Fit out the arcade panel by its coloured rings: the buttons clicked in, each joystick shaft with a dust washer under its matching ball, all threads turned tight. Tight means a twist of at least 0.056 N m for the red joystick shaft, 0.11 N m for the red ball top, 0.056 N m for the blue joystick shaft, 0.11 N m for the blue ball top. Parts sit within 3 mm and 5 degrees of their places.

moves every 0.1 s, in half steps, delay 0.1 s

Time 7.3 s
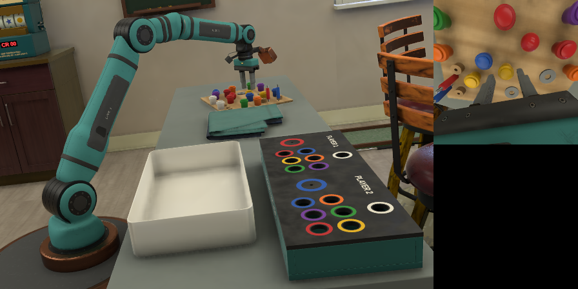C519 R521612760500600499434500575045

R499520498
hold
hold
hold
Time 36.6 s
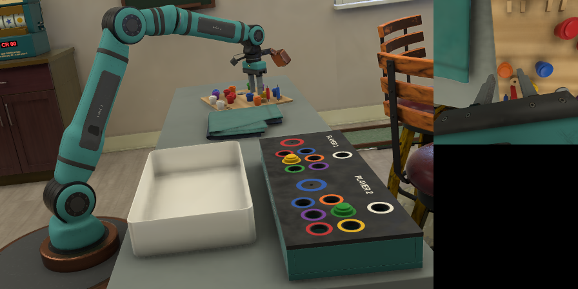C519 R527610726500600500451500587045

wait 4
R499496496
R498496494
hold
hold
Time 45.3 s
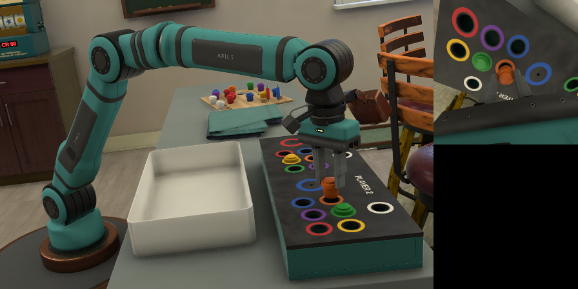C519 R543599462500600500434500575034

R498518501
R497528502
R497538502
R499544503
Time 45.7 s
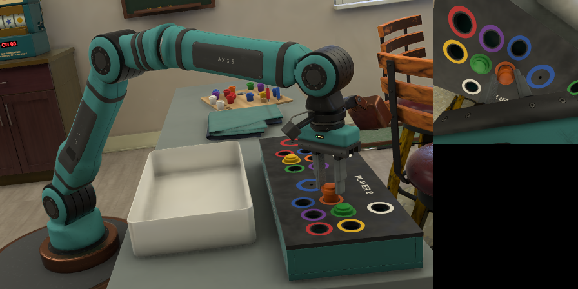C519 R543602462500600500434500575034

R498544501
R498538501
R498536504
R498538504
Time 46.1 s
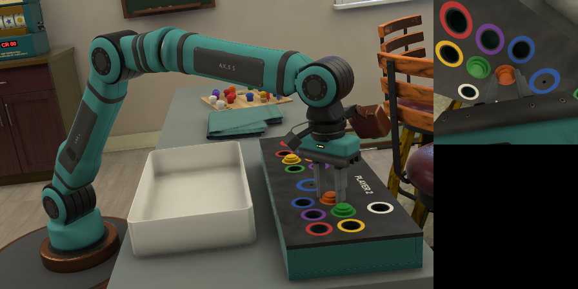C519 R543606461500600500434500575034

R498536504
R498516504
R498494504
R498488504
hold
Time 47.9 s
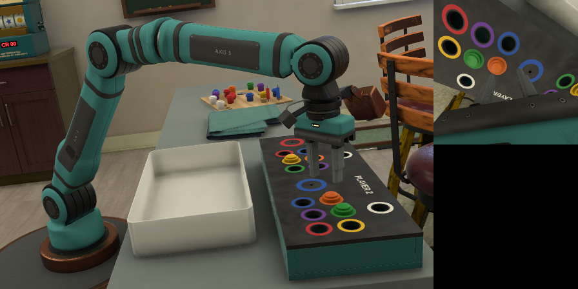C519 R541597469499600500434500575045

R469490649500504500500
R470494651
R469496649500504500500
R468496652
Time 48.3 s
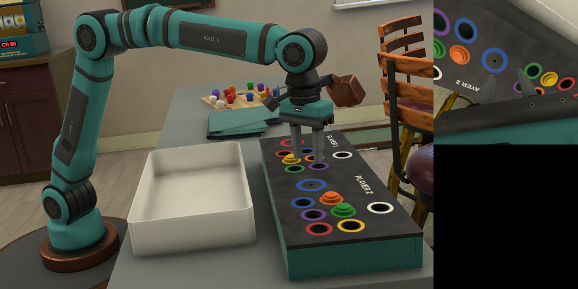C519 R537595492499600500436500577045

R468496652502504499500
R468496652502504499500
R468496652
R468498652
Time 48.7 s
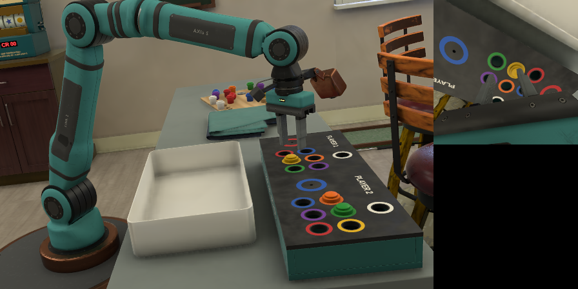C519 R532595515500600500437500578045

R467498651500504500500
R469498649
R469496649
R470496651502502499500
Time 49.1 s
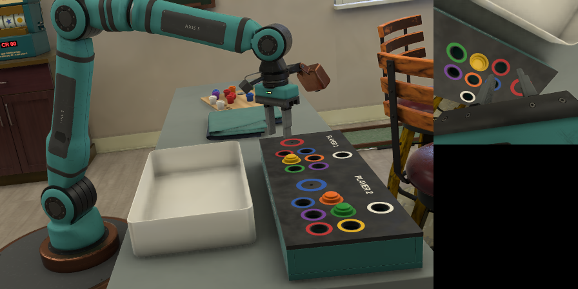C519 R527595539500600499439500579045

R468496652502504499500
R468498652
R468496652
R470498651503502501500
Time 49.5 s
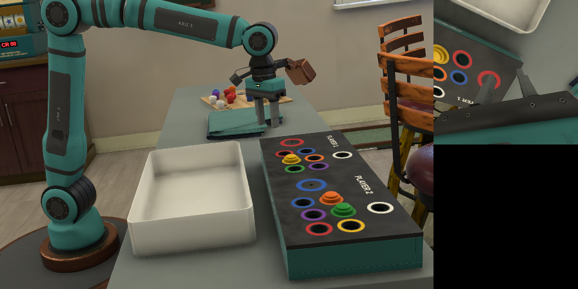C519 R522595562500600499440501580045

R469496649503504501500
R469498649
R467496651500504500500
R468498652
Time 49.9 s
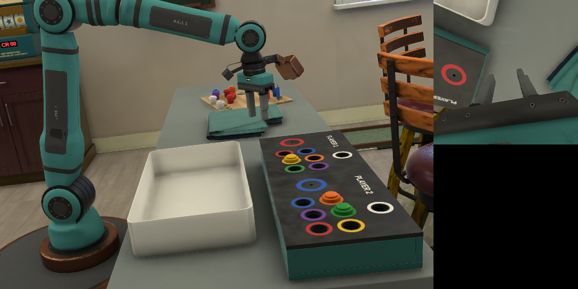C519 R518595585500600500441500581045

R468496652500504500500
R470498651
R470498651
R470498651502504499500
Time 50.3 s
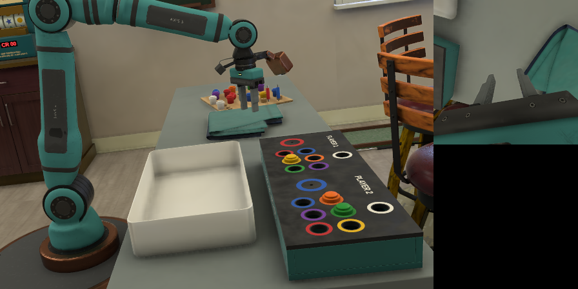C519 R513595609500600499443501582045

R470496651
R469496649
R469498649503504501500
R469498649
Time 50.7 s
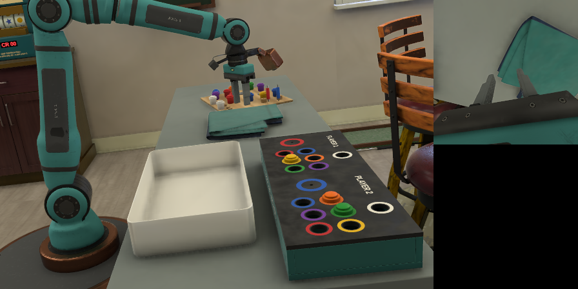C519 R508595632500600499444501583045

R470498651
R471498650502504499500
R471498650
R471496650502504499500
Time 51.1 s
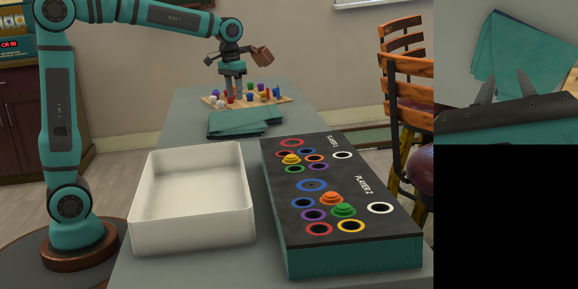C519 R503595655500600499446501584045

R470496651
R470498651501504502500
R470498651
R470498648
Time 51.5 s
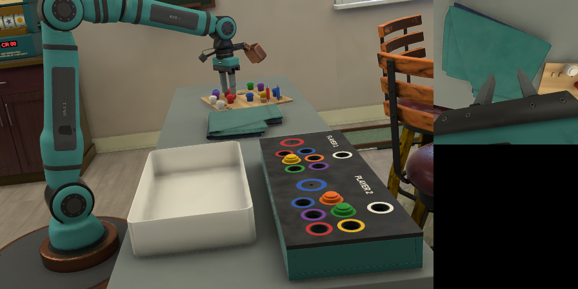C519 R498595679500600499447501585045

R470498648503502501500
R470500648502504499500
R470504648
R471516646
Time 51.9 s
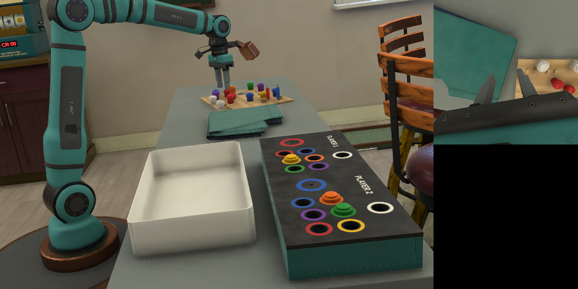C519 R494595699500600499448500586045

R472538633503504501500
R476562616
R482574581
R488574548501504502500
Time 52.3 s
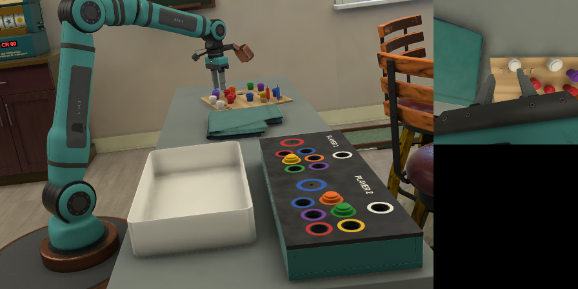C519 R490602723500600499450500587045

R494552520
hold
R500508500502500499500
R499500498
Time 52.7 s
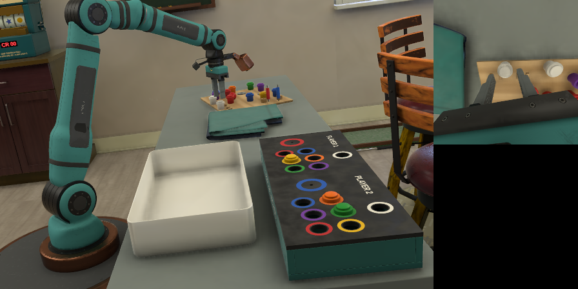C519 R489610727499600500451500587045

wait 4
R499496496
R498498494
hold
hold
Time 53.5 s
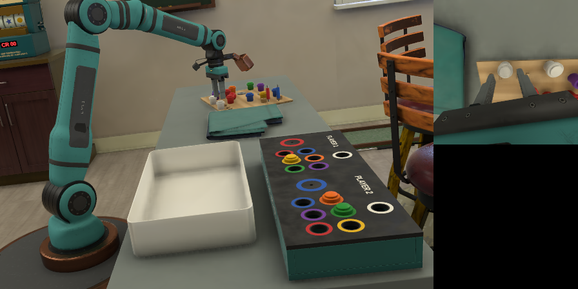C519 R489610727500600500451500587045

hold
R499496498
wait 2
R499512498
R499524498
R499532498
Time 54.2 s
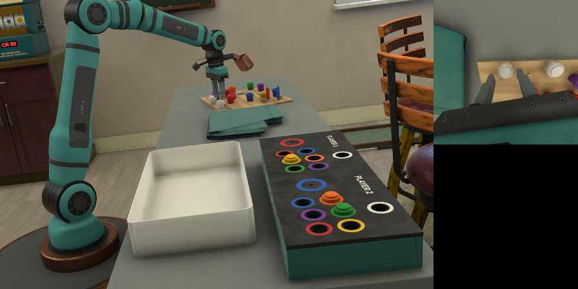C519 R489611727500600500451500587045

R499530498
hold
R499510498
hold
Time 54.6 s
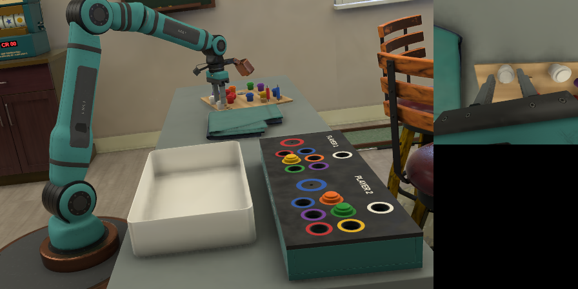C519 R489615727500600500451500587045

hold
hold
R499496498500500500460
R499496498500500500460
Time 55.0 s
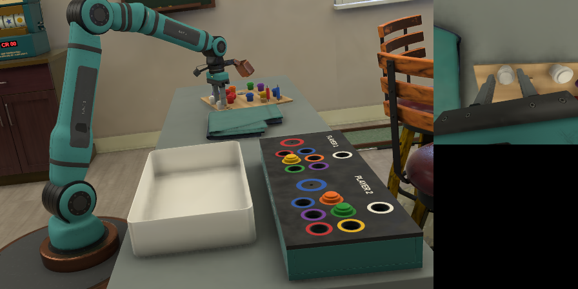C519 R489616727500600500451500587045

R499496498500500500466
hold
R498482497
R498456497
R501424480
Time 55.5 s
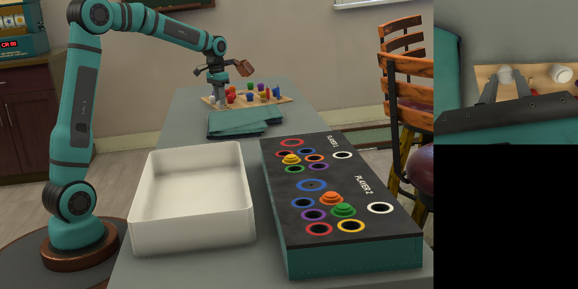C519 R489616727499600500451500587033

R509400456
R518398421
R525414393
R530440370
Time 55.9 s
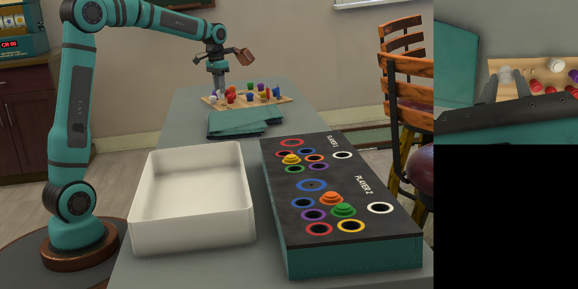C519 R490604722500600500451500587033

R534464358
R536480350
R536490347
R536494347
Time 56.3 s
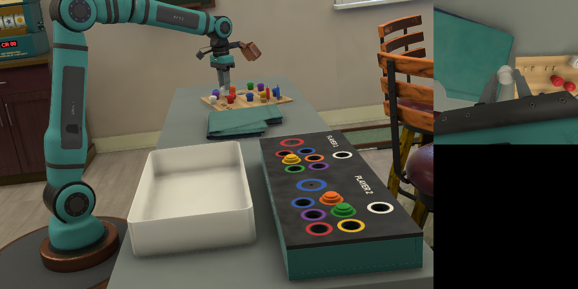C519 R496596699499600501451499587033

R536498347
R537498349
R537498349
R537496349
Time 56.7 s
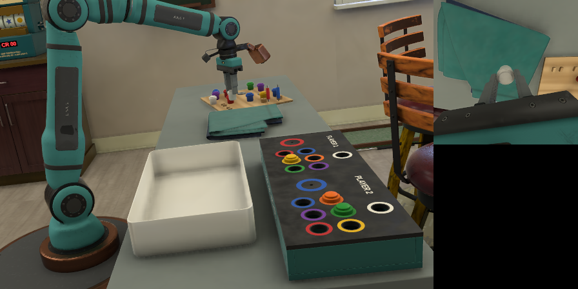C519 R502596675499600501451499587033

R536498347
R536498347
R535498348
R536496350
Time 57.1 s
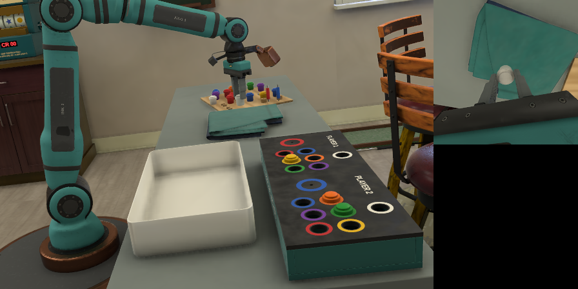C519 R509596652499600501451499587033

R537498349
R537498349
R537498349
R537496349
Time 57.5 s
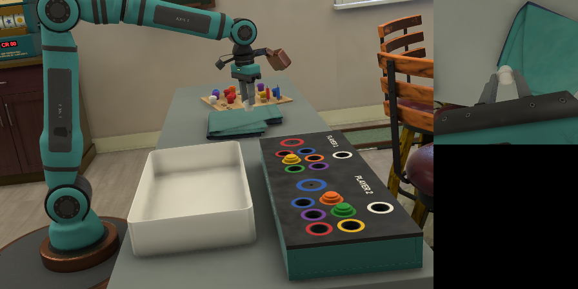C519 R515596629499600501451499587033

R537496349
R537498349
R536498350
R536498350
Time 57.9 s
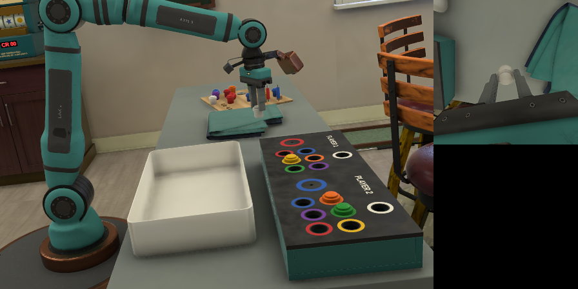C519 R521596605499600501451499587033

R536498350
R536498350
R537498349
R537498349
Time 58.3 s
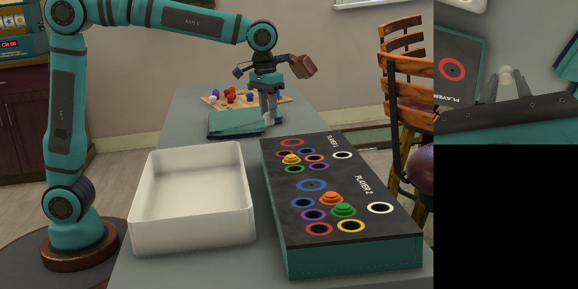C519 R527596582499600501451499587033

R537498349
R537498352
R537498352
R537496352
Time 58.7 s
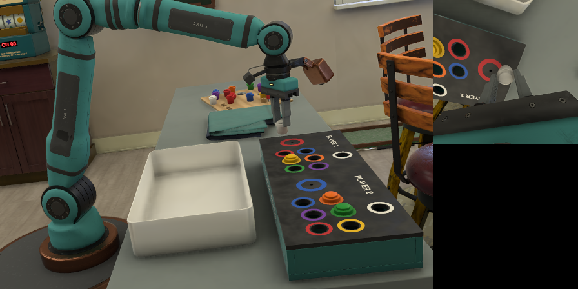C519 R533596558500600501451499587033

R537498352
R537498352
R535498353
R534498351
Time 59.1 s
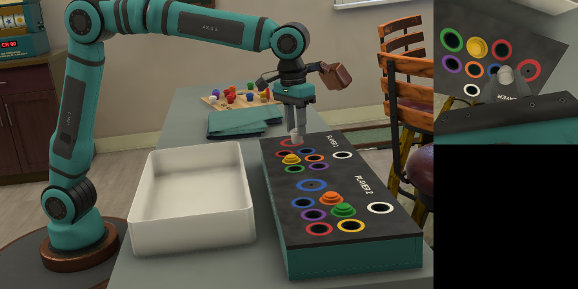C519 R540596535500600501451499587033

R534496351
R536496350
R537496352
R537498352
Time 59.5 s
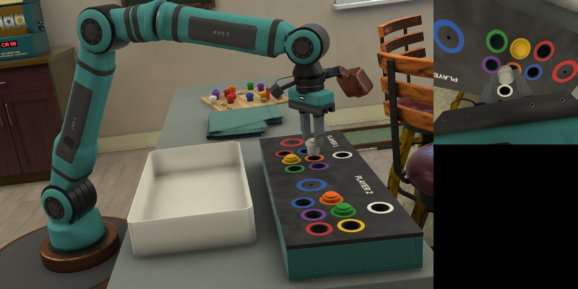C519 R546596512499600501451499587033

R535498353
R535498353
R534496351
R537496352
